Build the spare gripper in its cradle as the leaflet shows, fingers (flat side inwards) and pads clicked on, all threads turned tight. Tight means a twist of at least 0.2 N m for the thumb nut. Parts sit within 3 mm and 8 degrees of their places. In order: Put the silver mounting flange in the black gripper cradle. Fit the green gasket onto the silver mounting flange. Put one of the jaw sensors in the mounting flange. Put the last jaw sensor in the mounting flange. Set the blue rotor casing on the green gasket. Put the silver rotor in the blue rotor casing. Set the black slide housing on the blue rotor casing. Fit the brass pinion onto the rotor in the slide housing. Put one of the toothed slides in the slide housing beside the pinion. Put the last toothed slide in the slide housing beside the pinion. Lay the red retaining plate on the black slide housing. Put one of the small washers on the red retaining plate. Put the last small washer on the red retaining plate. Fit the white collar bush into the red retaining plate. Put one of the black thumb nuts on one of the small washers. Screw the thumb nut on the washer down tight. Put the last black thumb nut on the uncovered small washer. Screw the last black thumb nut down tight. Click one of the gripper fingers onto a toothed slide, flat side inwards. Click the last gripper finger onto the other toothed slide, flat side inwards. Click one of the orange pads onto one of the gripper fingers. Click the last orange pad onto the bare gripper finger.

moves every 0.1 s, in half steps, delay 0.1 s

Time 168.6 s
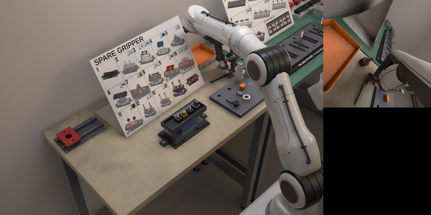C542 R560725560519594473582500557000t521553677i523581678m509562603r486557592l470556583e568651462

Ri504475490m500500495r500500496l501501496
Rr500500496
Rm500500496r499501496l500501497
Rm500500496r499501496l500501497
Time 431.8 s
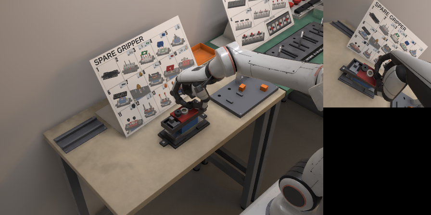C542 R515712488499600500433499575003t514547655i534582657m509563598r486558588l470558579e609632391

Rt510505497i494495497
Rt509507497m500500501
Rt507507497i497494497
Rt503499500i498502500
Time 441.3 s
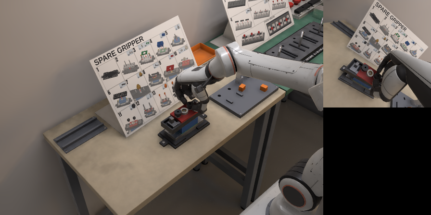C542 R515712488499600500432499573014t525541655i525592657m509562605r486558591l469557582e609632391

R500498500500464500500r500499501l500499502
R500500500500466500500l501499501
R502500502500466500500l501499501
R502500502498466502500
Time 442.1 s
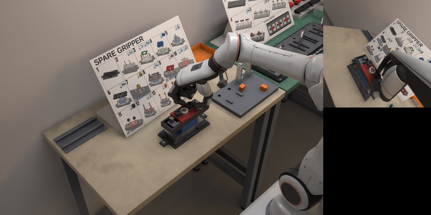C542 R515712488499600502405499532014t525542655i525592657m509562605r486557594l470556584e602630396

hold
R502498500
Rt500505500i501495500
R502498502498502500500
R500498502498508502500i501495500
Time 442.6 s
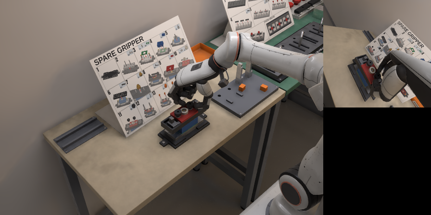C542 R515711488499600501405499530012t525542655i525591657m509562605r486557594l470556584e601630396

R500498500498516502500t500500499i500498499
R500498498500520500500t501506497i501493497m500500497r500501497l500500498
R500498500500522500500t501512494i502489494m500499495r500500496l501500496
R502498500500522500500t501514494i502487494r500500496l501501496
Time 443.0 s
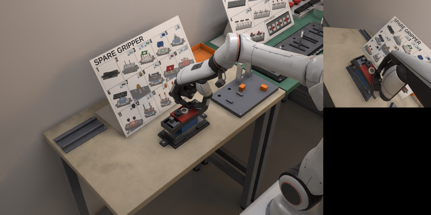C542 R515711488499600500408499540009t525544654i525587656m509562604r486557593l470556584e603630394

R502498500500522500500t502515494i502487494m500500495r500500496l501501496
R502496500502522498500m500500495r500500496l501501496
R502496500502522498500r500501496
R500496500500524500500m500500496r500501496l500501497
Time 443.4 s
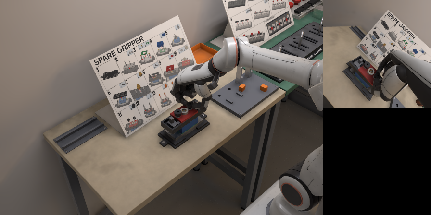C542 R515712488498600499416499554006t524546654i526585655m509561599r486557588l470557579e605631392

R502496500500524500500m500500496r500501496l500501497
R502498500500522500500
R500498500502522500500m500501497r499501497l500501497
R500498498500524498500
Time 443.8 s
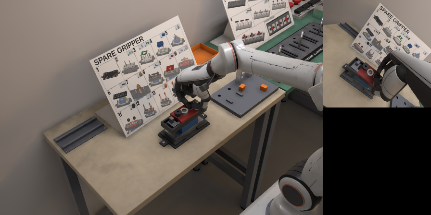C542 R515711488498600500428499569005t522546654i526585655m509561593r486558583l470558575e608632391

R502498498500524498500m500502498r499502498
R502498500500522500500
R502498500500522500500t506515494m500502498r500502499l500501499
R502498500500524498500
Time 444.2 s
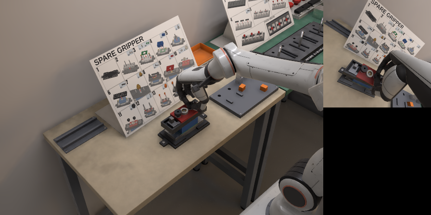C542 R515711488498600500439499579006t521546654i526585655m509563590r486559581l469559573e610632391

R500498498500524498500
R500498500500524500500
R500498500500524500500
R500498498500524498500
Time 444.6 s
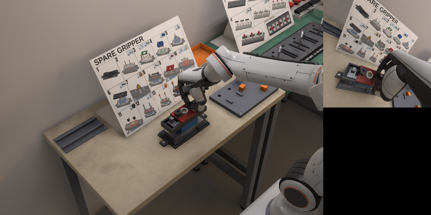C542 R515711488498600500455499590007t521546654i526585656m509564589r486560580l469560572e611632393

R502498500500524498500
R502498500500520500500
R500498500500514500500
R500498500498510498500t508515493i502489495r499501499
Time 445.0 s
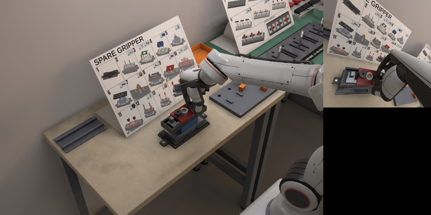C542 R516711488498600500469499595007t521546654i526585656m509564589r486560580l469560572e611632395

R500498500498508498500
R500498500500508500500
R500498500500510500500
hold
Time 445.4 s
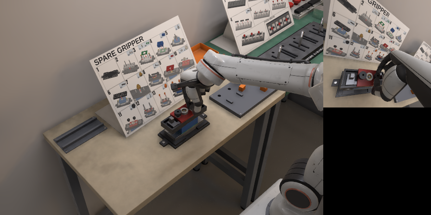C542 R516711488499600500476499597007t522546654i527585656m509564589r485561579l469560572e611631396

hold
R500498500500502500500t506511495i501491496
Rt502504499i500497499
Rt500499500i500501500
Rt500499500i500501500
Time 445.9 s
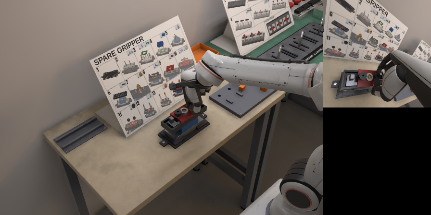C542 R516711488499600501479499598008t522545654i526585656m509564589r485561579l469560572e610631396

Rt501498500i500502500
Rt501498500i500502500
Rt501494501i499506500m500499503r500499502l500499502
Rt502494501i499506500m500499508l501496504
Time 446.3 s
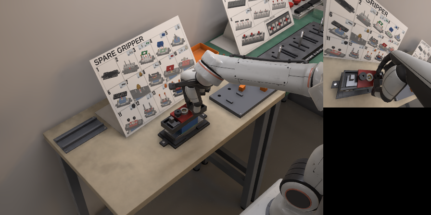C542 R515711488499600500479499598011t521543655i526587656m509564589r485561579l469560572e610631396

Rt502497500i498505500m500499508r500497508l500498506
Rt502501499i499502500m500500509r500498505l501498508
Rm500499508r501496506l501499506
Rm500499507r501498505l501500504
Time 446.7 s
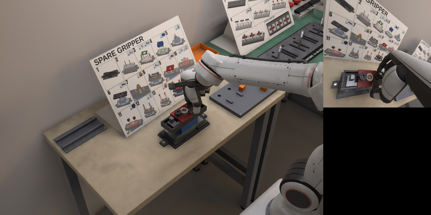C542 R515711488499600500480499598019t523538655i525594656m509563598r485558586l468557578e610631397

Rl501500502
Rr500500503l501500502
R502498500m500500501r500501502
R502496500r500501502l500499502
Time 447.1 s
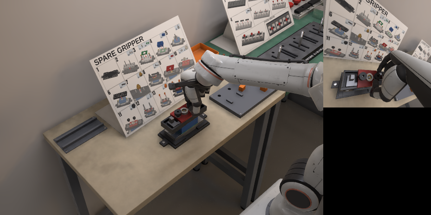C542 R516711488499600500480499598017t524540654i525594656m509562605r486556591l470556583e610631397

R502492500
R502480500r499501502
R502470500
R500458500l501500500
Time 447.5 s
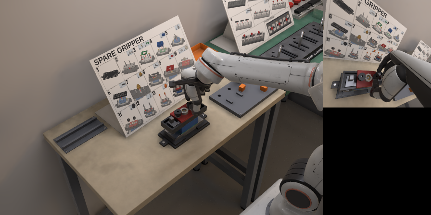C542 R516708488499600500480499598017t524540654i525594656m509562605r486557594l469555585e611631396

R500454500
R500458500
R502468500
R502482500
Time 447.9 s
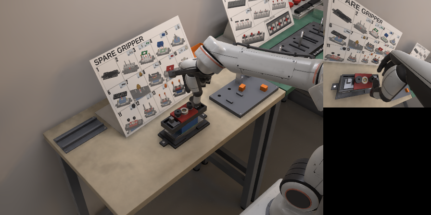C542 R516699488499600500480499598017t524540654i525594656m509562605r486557594l470555585e611631396

hold
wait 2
Rt500496506i498506508
Rt500482518i496522519
Rt499462522i497541520
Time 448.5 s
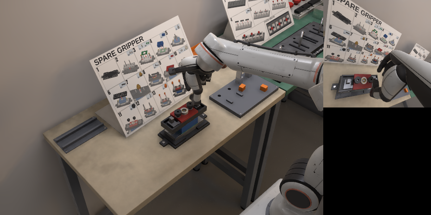C542 R516698488499600500479499598018t524539656i524596658m509562605r486557594l470555585e611631396

Rt501455514i499541511
Rt499465503i501530500
Rt498482499i501513498
hold
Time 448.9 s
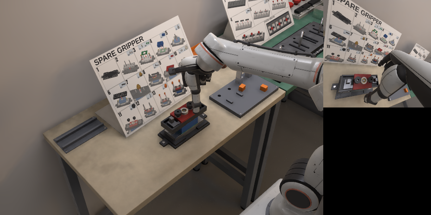C542 R516698488499600500479499598089t524492677i521643678m509562605r486557594l470555585e611631396

Rt498497499
hold
R502498502t500506501i500497501
R507498507500504500500t500512502i500492502
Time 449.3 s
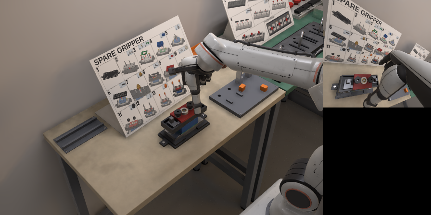C542 R516698488499600500479499598098t521485675i522648676m509562605r486557594l470555585e611631396

R512498513500506500500t500517501i500489501
R520496520500510500500t500513500i500489501
R527494528500512500500t500510500i500488500
R535494538500516500500t500510500i500488500
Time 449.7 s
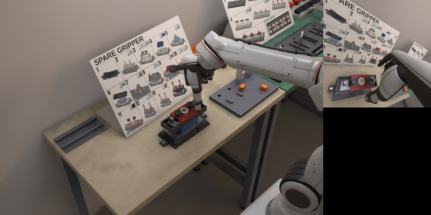C542 R518698490499600500483500598079t522500677i522638678m509562605r486557594l470555585e611631395

R540494543500520500500t500514500i500489500
R544494545500522498500t500512500i500489500
R546494546500522498500t500510500i500488500
R546494546500520498500t500509500i500488500
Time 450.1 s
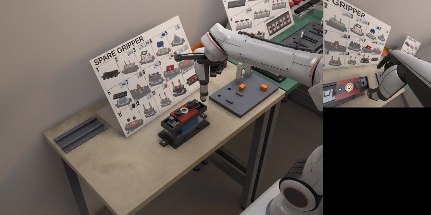C542 R525697498498600500496500600057t522514677i522624678m509562605r486557594l470555585e608631395

R544492545502520498500t500509500i500488500
R544492547502522498500t500509500i500488500
R546494548500522498500t500509500i500488500
R544494547500522498500t500509500i500488500
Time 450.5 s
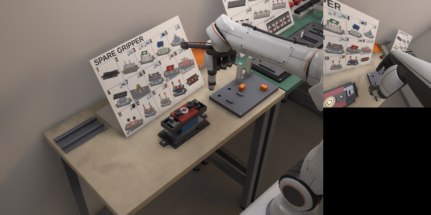C542 R536695509498600500514501599036t522527677i522606678m509562605r486557594l470555585e603630397

R544494545502522498500t500510500i500488500
R544492545502520498500t500511500i500488500
R546492546500520498500t500511500i500494500
R544494545500522498500t500500499i500498499
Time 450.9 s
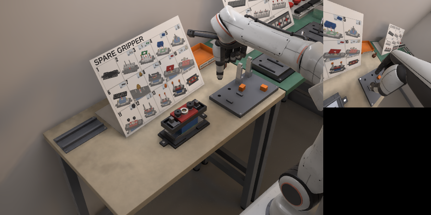C542 R546694519498600500529501596017t522539677i522591678m509562605r486557594l470555585e599629401

R544494545502522498500t500506498i501491498m500500499r500500498l500500498
R544494545502522498500t500502500i500498500m499500500r500500499l501500500
R544494545500522498500t500504499i500497499l500500499
R544494547500520498500t501512497i502490497m500500496r500500497l500501497
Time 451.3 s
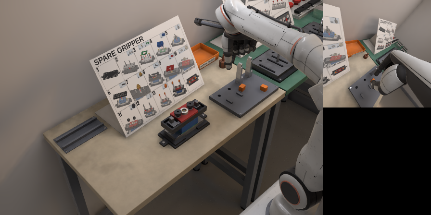C542 R555692529498600500545501589006t522545676i523583677m509562605r486557593l470555584e595629407

R544492545500520498500t499500501i499502501m500500501r500500501l500500501
R544492545502522498500t500501500i499500500m500499500r500500501l501500501
R546494546502522498500t500506498i500495498m500500498r500501498l501500498
R544494545500520498500t500498501i500504501m500500501r500500501l500500501
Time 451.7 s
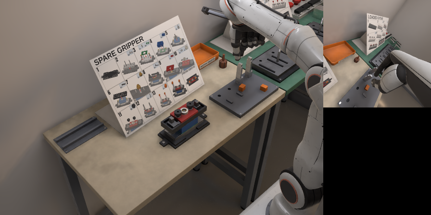C542 R565691539498600500558501581002t522549676i522583677m509562605r486557593l470555584e591629415

R542496543500520498500l500500501
R541504541500520498500
R538514536502518498500
R526526525502512498500t500499500i499501500
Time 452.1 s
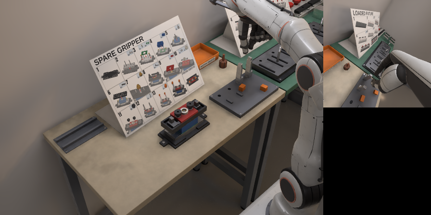C542 R574691549499600499570501571005t521548677i523586678m509562606r486557594l469555584e588630425

R515534515502506500500
R505532505500502500500
R502526500
R500518498
